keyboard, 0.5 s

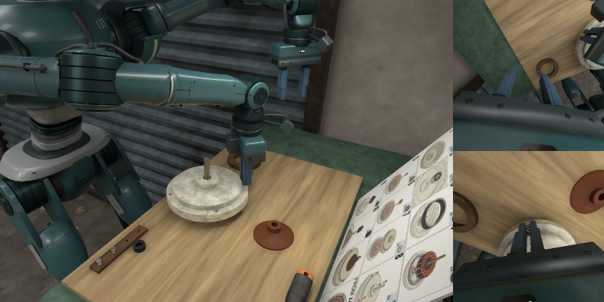R 46 428 634, 0 100 0, 25 0 -97, 8. L 163 273 779, 0 100 0, -94 0 -34, 45. Base. Camera 1318, 0 49 87, 100 0 0

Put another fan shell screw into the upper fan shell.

R> a1 r3 z15
